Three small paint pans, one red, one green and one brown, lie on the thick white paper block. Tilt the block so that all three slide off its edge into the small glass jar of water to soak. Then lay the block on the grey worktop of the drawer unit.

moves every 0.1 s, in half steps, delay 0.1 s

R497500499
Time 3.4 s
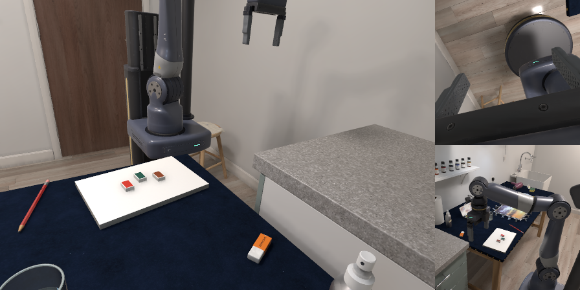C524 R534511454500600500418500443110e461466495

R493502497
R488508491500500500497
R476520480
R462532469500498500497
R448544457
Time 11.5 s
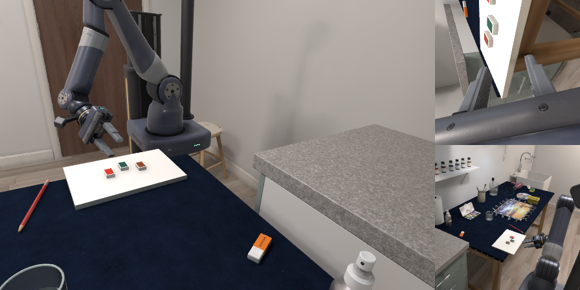C524 R433587418573536442456590500046e407486465

R500516493496522470500
R500516493496520470500
R504514491494520471500
R508510486495520473496
R514506477497516476500
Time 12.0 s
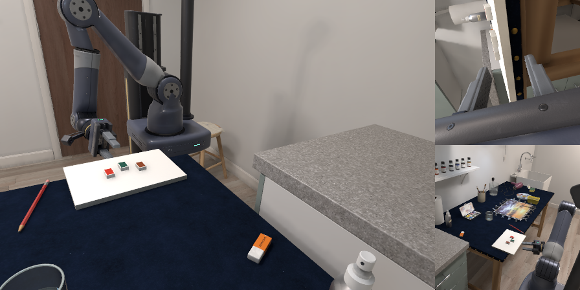C524 R433592416567513427483598502046e394500458

R519502470497514480495
R521500469498512485500
R520498471497508488500
R515498479498506492500
R509498488500504496500
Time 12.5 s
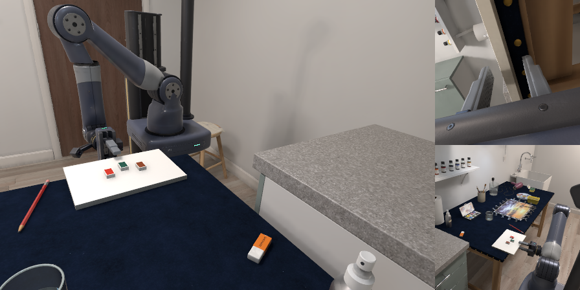C524 R438592408560501420499600500041e396507448

R504498495
hold
hold
R500500500498500501487
R504500495
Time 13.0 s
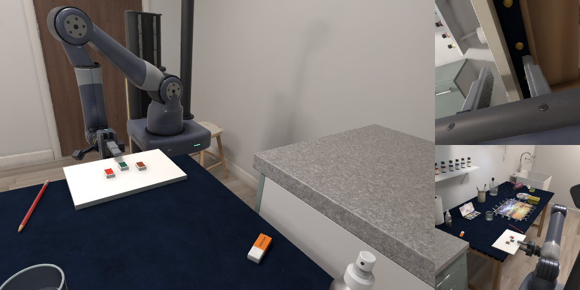C524 R439592407559500419500600500040e397508447

R508500490
hold
hold
R500498500
R500498500499500498472
hold
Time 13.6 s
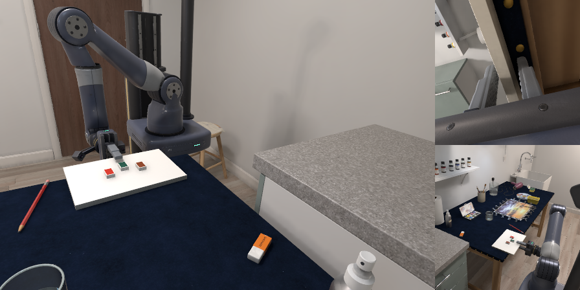C524 R439592405559500419500600500028e398508446

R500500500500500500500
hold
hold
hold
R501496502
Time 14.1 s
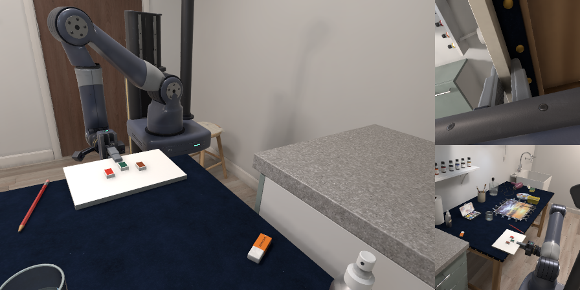C524 R439592405559500419500600500012e398508446

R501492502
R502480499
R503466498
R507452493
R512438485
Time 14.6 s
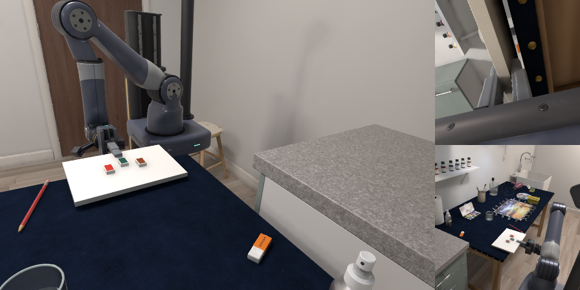C524 R440586404559500419500600500017e403501449

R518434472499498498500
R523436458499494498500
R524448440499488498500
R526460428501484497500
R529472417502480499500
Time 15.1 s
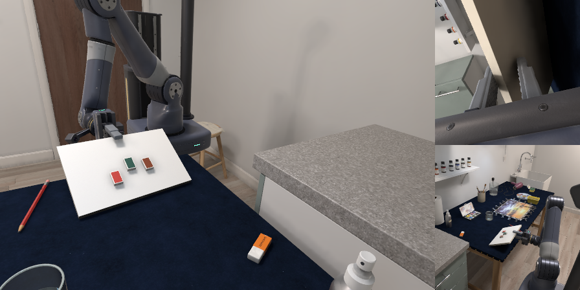C524 R445572393564500423500600501028e416489452

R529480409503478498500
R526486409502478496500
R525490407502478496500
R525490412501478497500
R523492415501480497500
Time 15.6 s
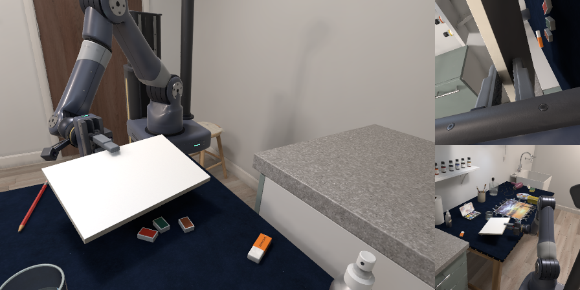C524 R453567366580501440502600504012e425494440

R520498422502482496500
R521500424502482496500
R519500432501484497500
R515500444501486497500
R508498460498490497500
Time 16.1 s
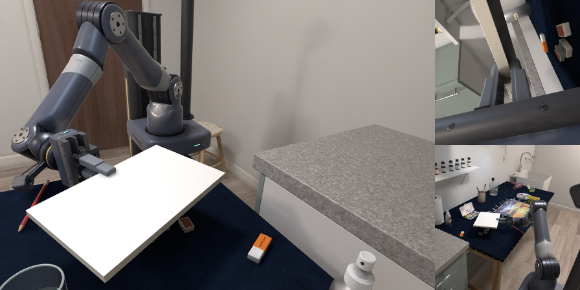C524 R459568346589501454503600508011e427506429

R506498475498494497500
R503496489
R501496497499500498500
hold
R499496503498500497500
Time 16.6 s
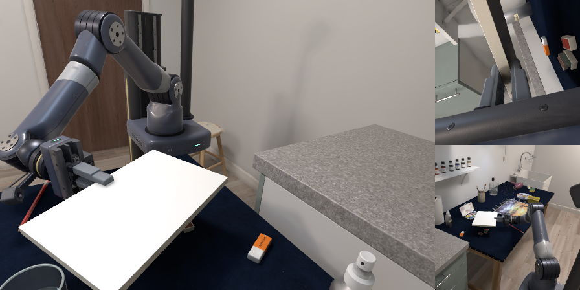C524 R460568342590501457503600508011e427509426

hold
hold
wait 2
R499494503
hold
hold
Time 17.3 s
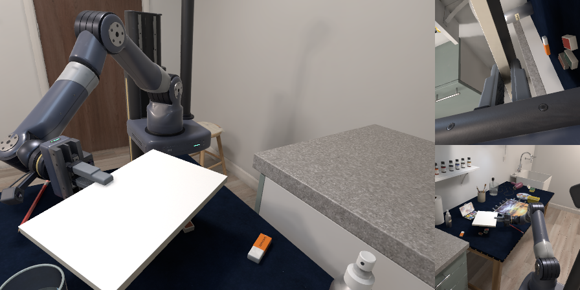C524 R459568343590500457503600508011e427509427

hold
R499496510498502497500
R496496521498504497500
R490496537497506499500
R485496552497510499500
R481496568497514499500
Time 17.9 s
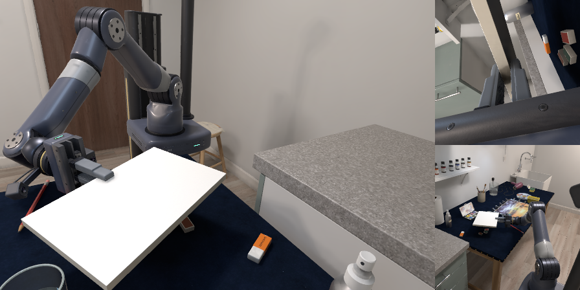C524 R458568347589500454504600507011e427506429

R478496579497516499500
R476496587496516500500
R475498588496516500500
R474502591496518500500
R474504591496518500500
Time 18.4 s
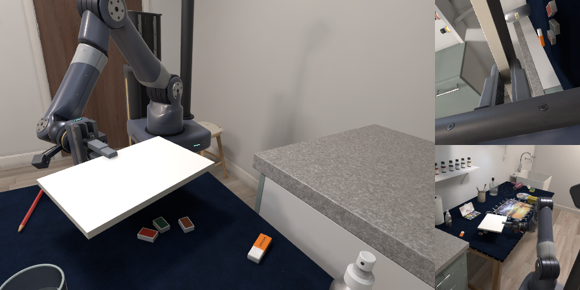C524 R451568370579500439503600504011e423492443

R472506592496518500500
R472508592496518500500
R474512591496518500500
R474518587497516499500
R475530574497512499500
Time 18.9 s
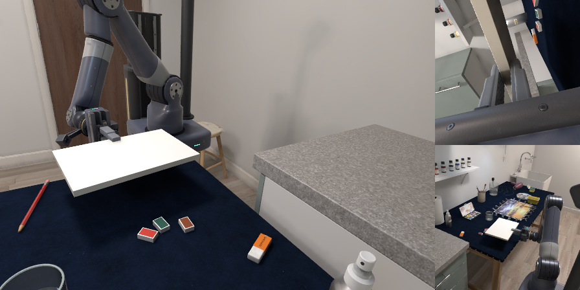C524 R444571395567500426501600501011e415488454

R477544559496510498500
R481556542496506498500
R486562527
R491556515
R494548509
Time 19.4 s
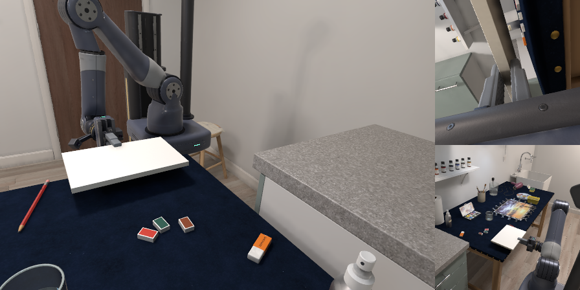C524 R439585407562499422501600500011e399502451

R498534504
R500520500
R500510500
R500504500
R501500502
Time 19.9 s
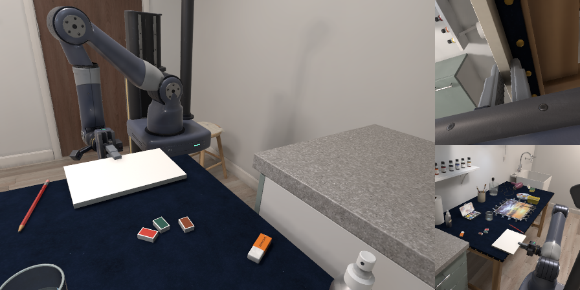C524 R438592408562499422501600500011e396508449

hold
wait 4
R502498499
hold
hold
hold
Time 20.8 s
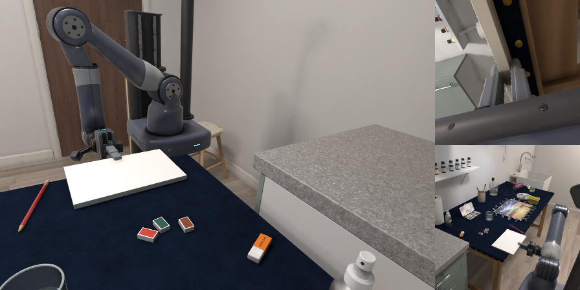C524 R438592408562499422501600500011e396508448

R501500502500500500525
hold
hold
hold
hold
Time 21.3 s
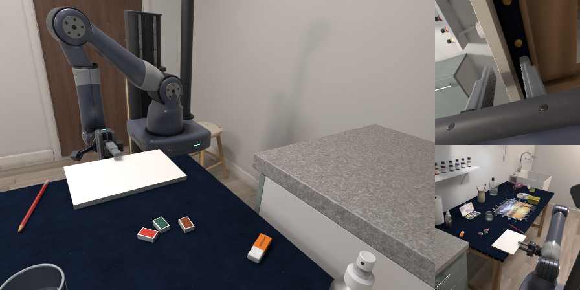C524 R438592408562499422501600500036e396508448

hold
R499500503
R496500505
R491498512501500502505
R485496521
R481494526503498505509
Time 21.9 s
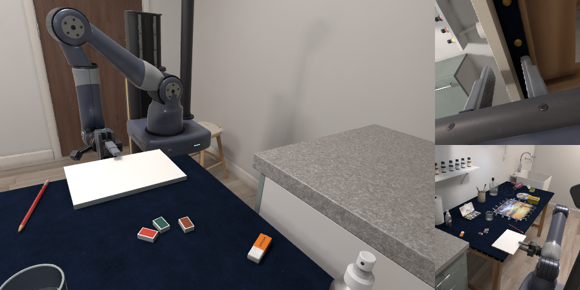C524 R437592410562500422500600500041e393507452

R482488528506496510500
R488480522510494517503
R492472514514492522500
R498466508516490526500
R500466504520490528500
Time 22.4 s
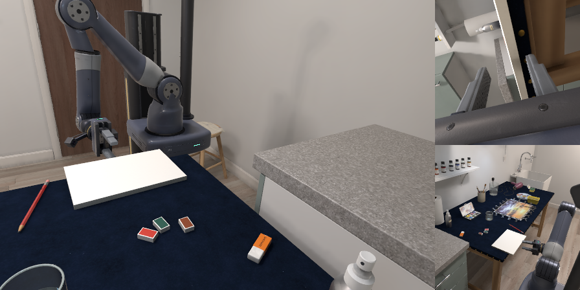C524 R433588415565513425488599507049e398495461

R508466498521488530503
R517468485519488531500
R525470473518488529500
R534474463518488529500
R539476453518490529500
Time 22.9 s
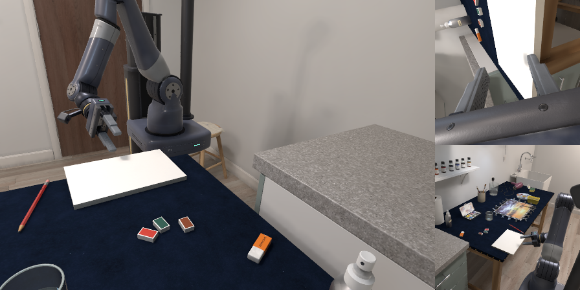C524 R436579413564543437461590522052e422476472

R543478448518490529500
R544478445518488529500
R543482441518488529500
R543486436518490529500
R541492430518492529500
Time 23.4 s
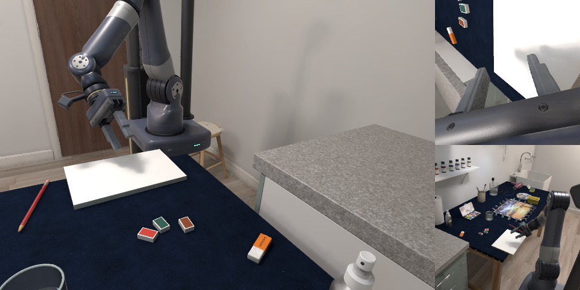C524 R448573396553572455433568530052e442470476

R541498425520490528500
R540506419520490528500
R539508415519490531500
R537508416518490529500
R539508415518490529500
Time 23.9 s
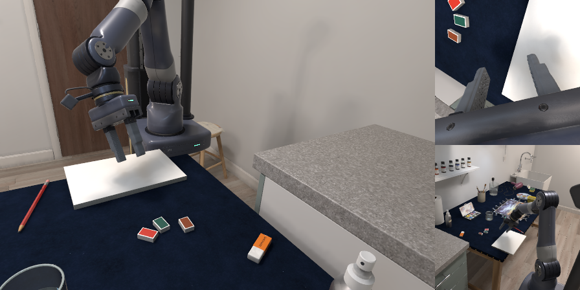C524 R458574377536589473416544533052e447474463

R536510414518490529500
R537510416518490529500
R535512420517490527500
R533518428514492522500
R531528439510494517500
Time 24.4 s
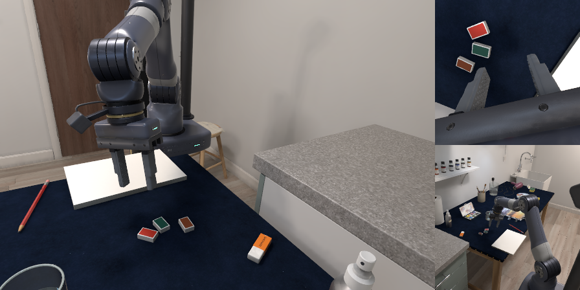C524 R468577354512599492405514529052e456490438

R527532453506496513500
R521532466504496510500
R515526479
R507518489501498502500
R504510495
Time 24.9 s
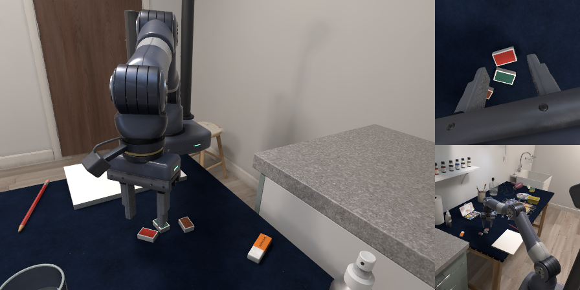C524 R475585342501600500403501525052e463507424

hold
hold
hold
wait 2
R497498502
hold
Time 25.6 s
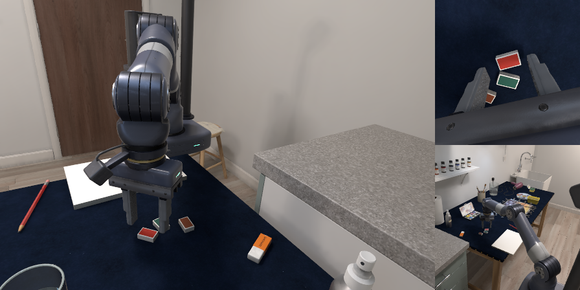C524 R476587341500600500403500525052e464509423

hold
hold
R501502502
R501508502
R498518501
R498524501
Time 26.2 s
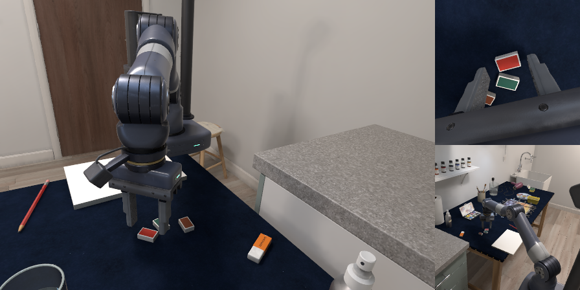C524 R475589341500600500403500525052e464510423

R498522501
R499514503
R499506503
hold
hold
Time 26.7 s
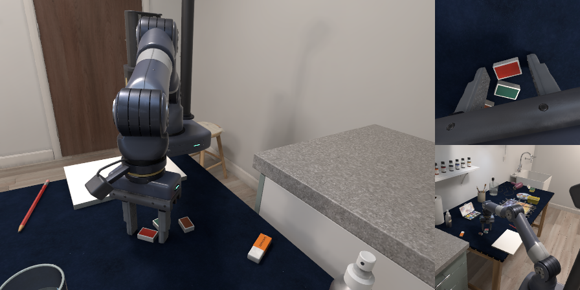C524 R475593341500600500403500525052e464510422

R500498500500500500475
hold
hold
hold
hold
hold
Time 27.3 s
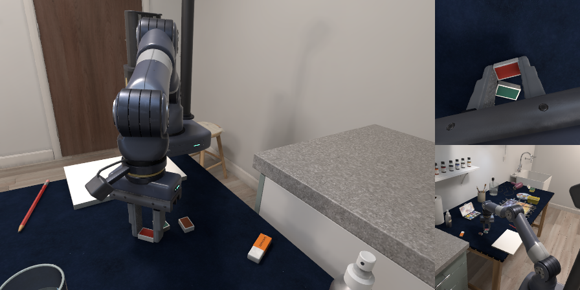C524 R475593341500600500403500525031e464511422

R499494503500500500494
R498488504
R494478509500502500500
R488468515500504500500
R477462528500510500500
R465460543500518500500
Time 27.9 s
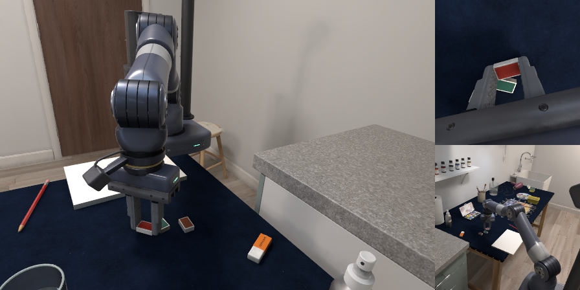C524 R474588343500600500404500527031e462505426

R453464557500524500500
R442472571500532500500
R435480578500536500500
R434488580500536500500
R436496579500536500500
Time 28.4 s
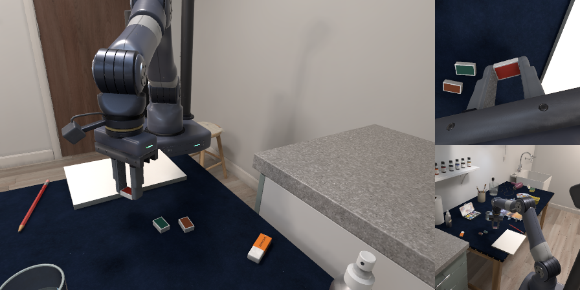C524 R461581358501600499413501549031e456490438

R434506580502536499500
R435512578503534501500
R438516575501534502500
R448520565500530500500
R460524550500522500500
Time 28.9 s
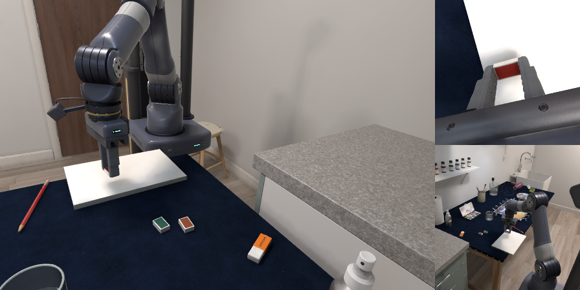C524 R442583381500600500436501577031e448478454

R474524530501512502500
R486522516501506502500
R496518505
R500514500
R500508500
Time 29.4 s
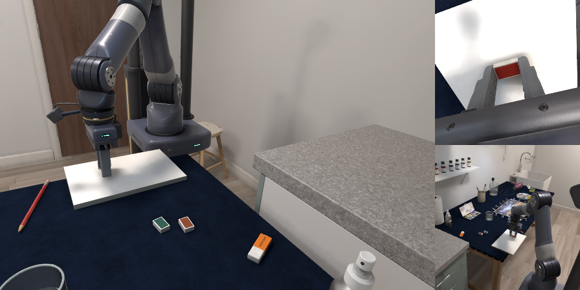C524 R437589387500600500443500582031e446478454

hold
hold
R501500502500500500513
hold
hold
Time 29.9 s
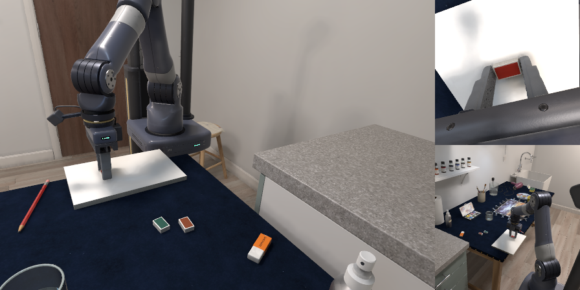C524 R438590387500600500443500582044e446479454

hold
R500496500
R500490500
R503482498500500500506
R511474491
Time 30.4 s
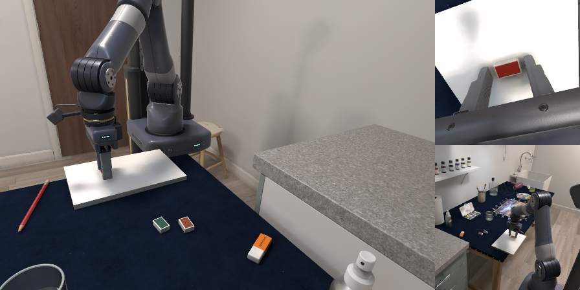C524 R438589387500600500443500582046e447479454

R524470478499498498500
R540470466499496498500
R553474453500494500500
R566482443500494500500
R573488436500494500503
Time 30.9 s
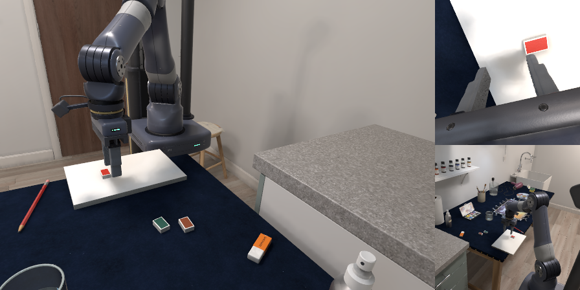C524 R450581376500600500440500580050e451481450

R573494436500494500500
R572498434500494500500
R572504434499494498500
R572512437499494498500
R569516441497494499500
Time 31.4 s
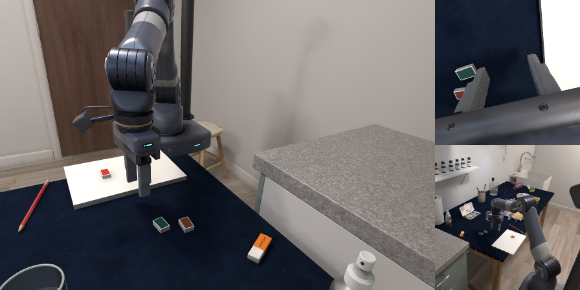C524 R468581360500600500436500577053e458489440

R558518450498496501500
R542518462500496500500
R526516477
R512510488
R505506497
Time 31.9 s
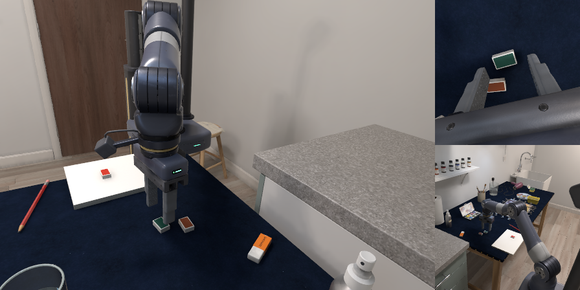C524 R480586349500600501434500575053e465501429

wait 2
R498498501
hold
R498500501
R498506501
R499514503
R499522503
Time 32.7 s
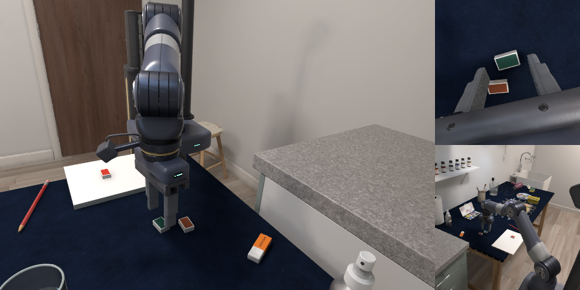C524 R480588349500600500434500575053e466502428

R499524503
R498518501
R498510501
hold
hold
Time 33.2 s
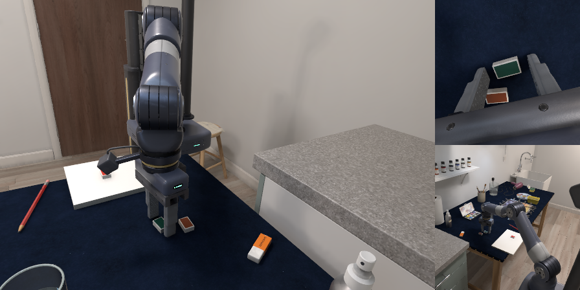C524 R480593349500600500434500575053e466504427

R501496502500500500474
hold
hold
hold
hold
